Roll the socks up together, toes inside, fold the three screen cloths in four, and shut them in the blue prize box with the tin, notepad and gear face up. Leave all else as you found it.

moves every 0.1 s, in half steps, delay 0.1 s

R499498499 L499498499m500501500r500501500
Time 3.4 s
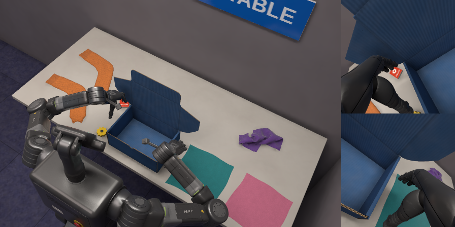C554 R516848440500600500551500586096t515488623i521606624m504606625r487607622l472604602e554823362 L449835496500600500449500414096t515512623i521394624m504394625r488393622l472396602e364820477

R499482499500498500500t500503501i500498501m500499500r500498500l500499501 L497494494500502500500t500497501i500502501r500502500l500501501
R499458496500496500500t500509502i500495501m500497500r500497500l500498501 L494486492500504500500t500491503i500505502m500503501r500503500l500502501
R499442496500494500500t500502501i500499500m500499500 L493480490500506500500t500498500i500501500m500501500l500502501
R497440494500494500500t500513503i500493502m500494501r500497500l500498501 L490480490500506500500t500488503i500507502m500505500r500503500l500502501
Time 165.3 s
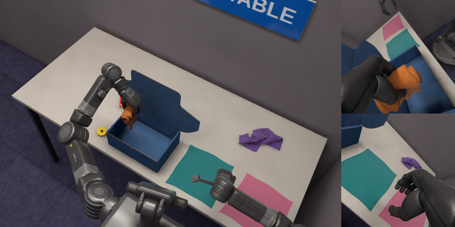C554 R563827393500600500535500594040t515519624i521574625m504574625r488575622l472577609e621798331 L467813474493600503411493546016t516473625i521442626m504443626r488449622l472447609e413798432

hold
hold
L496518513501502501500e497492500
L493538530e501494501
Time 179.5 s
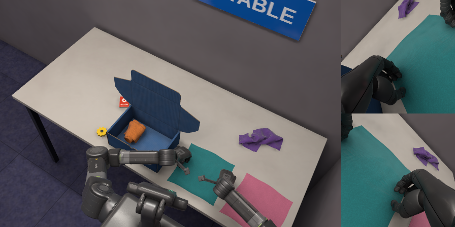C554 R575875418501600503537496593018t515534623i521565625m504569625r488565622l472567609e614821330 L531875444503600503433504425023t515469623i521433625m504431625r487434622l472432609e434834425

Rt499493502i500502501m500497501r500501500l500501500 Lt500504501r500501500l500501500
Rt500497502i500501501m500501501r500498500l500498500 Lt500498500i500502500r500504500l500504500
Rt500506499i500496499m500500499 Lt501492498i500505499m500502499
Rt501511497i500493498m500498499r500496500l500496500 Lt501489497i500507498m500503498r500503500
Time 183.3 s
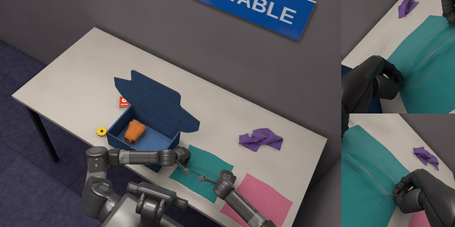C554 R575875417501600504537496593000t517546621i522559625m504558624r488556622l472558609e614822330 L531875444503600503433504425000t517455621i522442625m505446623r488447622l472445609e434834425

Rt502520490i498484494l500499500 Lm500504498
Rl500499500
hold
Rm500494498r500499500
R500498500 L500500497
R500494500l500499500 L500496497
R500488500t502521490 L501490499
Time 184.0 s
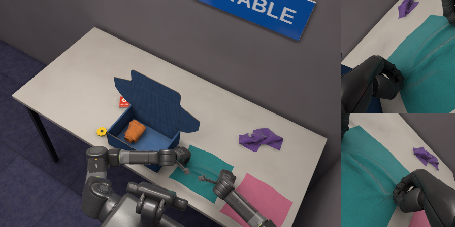C554 R575875418501600503537496593000t516546621i521559625m504558624r488554622l472557609e614821330 L531875443503600503434504425000t517454621i522442625m504446623r488447622l472446609e434834425

R500484497 L500484500
R500480497t503521489i499483493 L500478500
R499476499m501494497r500499500l500499500 L499474499
R500472500t503521489i500482493 L500472500
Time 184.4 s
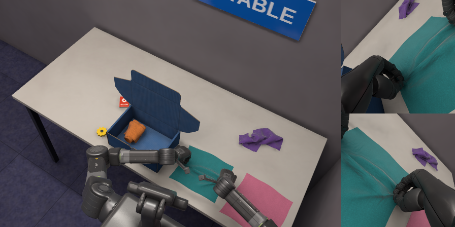C554 R576872417501600503537496593000t516546622i520559625m504558624r488554622l472556609e615820330 L531872444503600503433504425000t517454621i522442625m504446623r488447622l472446609e434833426

R501468501 L501470501
R503466503 L501466504e506482514
R503464503 L501462504
R503468503m500494498e506480506 L500468503
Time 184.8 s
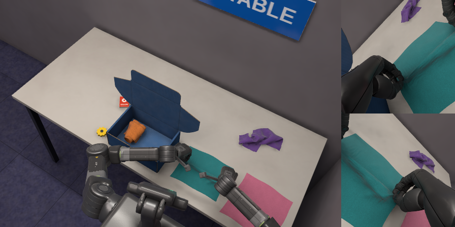C554 R576866418501600503537496593000t517547621i522559626m504557624r488553622l472555609e616817331 L531866444503600503434504425000t517454621i522442625m504446623r488447622l472446609e435830428

hold
hold
Ri498481493r500499500
Ri498485494m500495498
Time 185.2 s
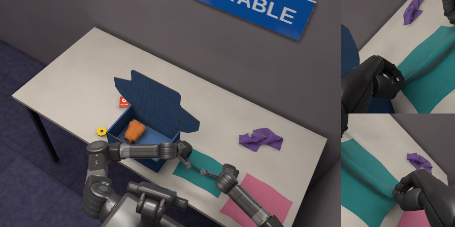C554 R576863418501600503537496593000t517552619i522556625m504556624r488553622l472555609e616816331 L531863445503600503433504425000t517454621i522442625m504446623r488447622l472446609e435829428

Rl500499500
hold
Ri498483493m501495498
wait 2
R501482501t502516491 L503482503
R504468504 L503468506
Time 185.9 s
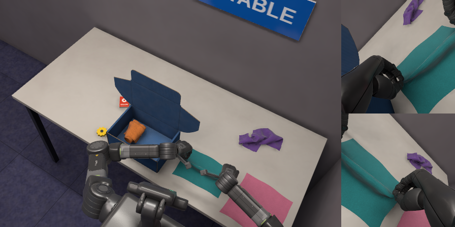C554 R576862419501600503537497593000t516552619i521557625m504555624r488552622l472554609e616815331 L531862445503600503433504425000t517454621i522442625m504446623r488448622l472446609e436829429

R504458507 L504458507
R504460507 L504458507
R504460507 L506460506
R504462507 L504460507
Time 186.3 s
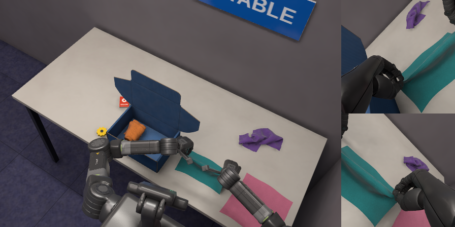C554 R577854420501600503537496593000t516552619i521557625m504555624r488552622l472554609e617812333 L533854447503600503433504425000t517454621i522442625m504446623r488447622l472446609e438826431

R504460507 L504460507
R504458507 L504458507
R506460506 L504460507
R504462504 L504462507
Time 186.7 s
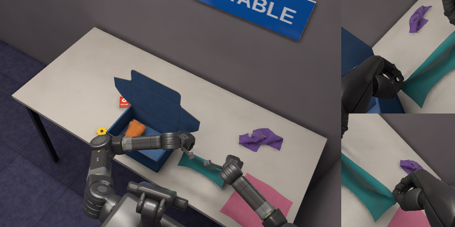C554 R578846422501600503537496593000t516552619i521557625m504555624r488552622l472554609e617808335 L534846448503600503433504426000t517454621i522442625m504446623r488448622l472446609e440823433

R503476503e503482506 L503476503
hold
R499498499
hold
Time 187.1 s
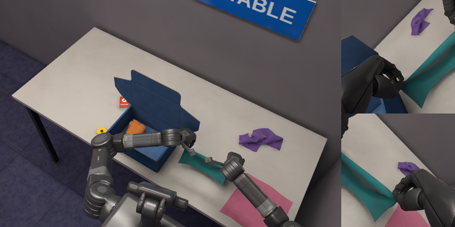C554 R579843423501600503537496593000t516552619i521557625m504555624r488552622l472554609e617806336 L534843449503600503433504425000t517454621i522442625m504446623r488447622l472446609e441821433

hold
hold
hold
L499498499
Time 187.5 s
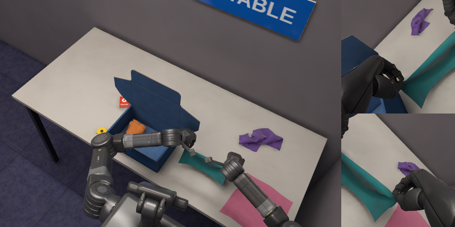C554 R579843423501600503537496593000t516552619i521557625m504555624r488552622l472554609e617806336 L534843449503600503433504425000t517454621i522442625m504446623r488447622l472446609e441821433

R500498497503500500500 L499498499501500499500
R500498497510502496500 L500498497508498494500
R501498496518502493500 L500498494516496487500
R500500494523504489500 L500498494518496484500
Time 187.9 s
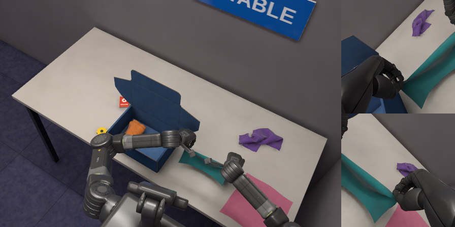C554 R579843423504599510538489592000t516552619i521557625m504555624r488552622l472554609e618807334 L534843449507599509435511425000t517454621i522442625m504446623r488447622l472446609e440823433

R501502493523504489500 L499500496520496483500
R500500494524504490500 L499500496520496483500
R501500496524504490500 L499502496520496483500e477514489
R500502494524504490500 L499502496520496483500
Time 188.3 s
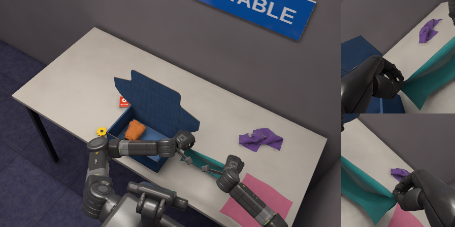C554 R580843423512596526539471588000t516552619i521557625m504555624r488552622l472554609e618811330 L535843449518596523439529426000t517454621i522442625m504446623r488448622l472446609e435826430

R497502494523504489500 L499502496521496484500
R497502494523504489500 L499502493518496484500
R499502496523504489500 L497502494518498484500
R497508492518502493500 L496506493516498487500
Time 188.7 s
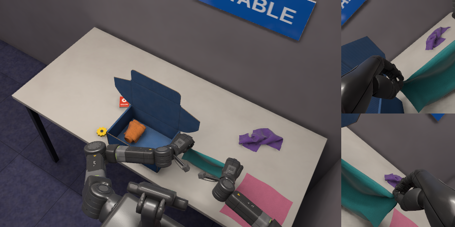C554 R580844422520589541538455581000t516552619i521557625m504555624r488552622l472554609e618816327 L535844449528589536445545430000t517454621i522442625m504446623r488448622l472446609e432831427

R494512489514500494500 L493512490513500490500
R490518484513500493500 L490520484511500492500
R487524482511500494500e496520484 L489524480511500492500
R486530477511500494500e494522483 L487528476511500492500
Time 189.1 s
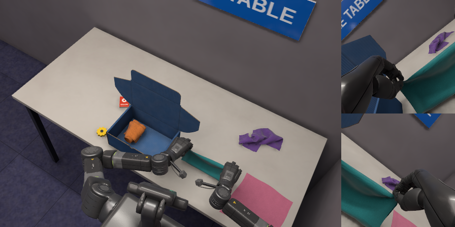C554 R578848420523584549536446576000t516552619i521557625m504555624r488552622l472554609e617821324 L534848446533584543449555434000t517454621i522442625m504446623r488448622l472446609e427835423

R487528479511500494500e494522483 L486526477510500493500
R490518484 L490520484t502480490
R496504493
Lr500501500
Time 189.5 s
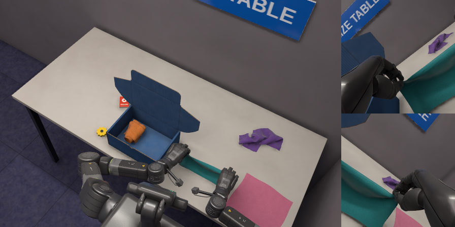C554 R577851417525581553535441573000t516552619i521557625m504555624r488552622l472554609e616824321 L532852443536581547450559436000t517453621i522442626m504446623r488448622l472446609e425838419

Li498518493m500504499
Ll500501500
Lt502480490
Lm501505498r500501500
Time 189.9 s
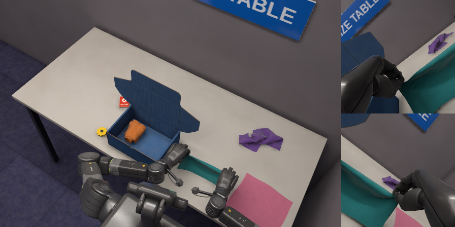C554 R577851417525581553535441573000t516552619i521557625m504555624r488552622l472554609e616824321 L532852444536581547450559436000t516448619i523445625m504446624r488448622l472447609e425838419

hold
Li496515494l501501500
hold
Li497516493m500506497
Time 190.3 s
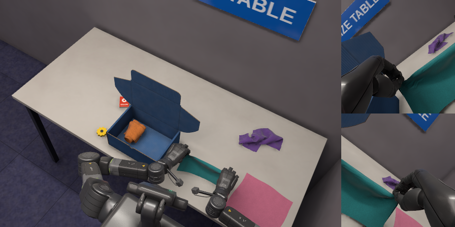C554 R577851417525581553535441573000t516552619i521557625m504555624r488552622l472554609e616824321 L532852444536581547450559436000t516448619i521443626m505446624r488449622l473447609e425838419

Li499518492
hold
hold
hold
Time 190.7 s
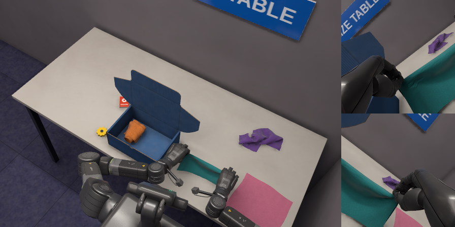C554 R577851417525581553535441573000t516552619i521557625m504555624r488552622l472554609e616824321 L532852444536581547450559436000t515448619i521444625m504447624r488449622l473448609e425838419

R500496497 L499496499
R499484490492498503500 L496484493492502506500
R497470483483496509500 L493470484484504513500
R494464477477494511500 L493462479482506516500
R491466477475492511500 L491466477480508517500
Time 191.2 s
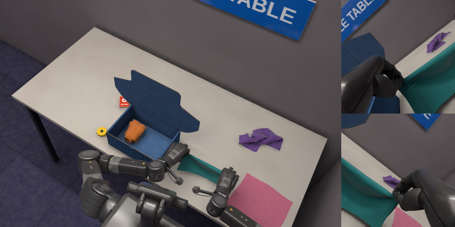C554 R576848415521586547536448578000t516552619i521557625m504555624r488552622l472554609e618819321 L531848442532586541446552433000t515448619i521444625m504447624r488449622l473448609e426834423

R490470479475492511500 L490468479480508517500
R490474479476494510500 L489474477480506517500e516466527
R487478476476496510500 L489476477480504517500
R486480477477498509500 L487480476480502517500
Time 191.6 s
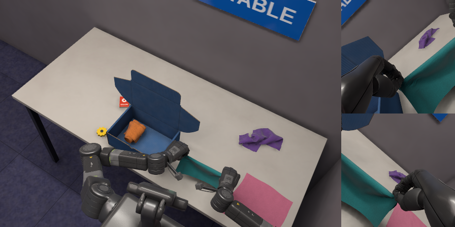C554 R574843410513594532535465587000t516552619i521557625m504555624r488552622l472554609e620813322 L529843437523594526438535430000t515448619i521444625m504447624r488449622l473448609e429828428

R486480480477500509500e503470520 L487480476480500517500
R486482480477500509500 L486484477483500517500
R486486477477500509500 L487486479483500517500t503484492
R486490477477500509500 L487490479483500517500
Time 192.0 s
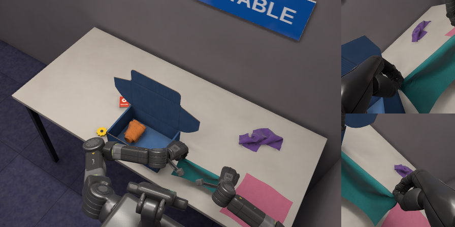C554 R571840405507598517536482591000t516552619i521557625m504555624r488552622l472554609e621808326 L526840432512598514434518427000t515448619i521444625m504447624r488449622l473448609e434824431

R492492486486500506500 L492492486r500501500
L497496494496500504500
Lt503484491
R499498499
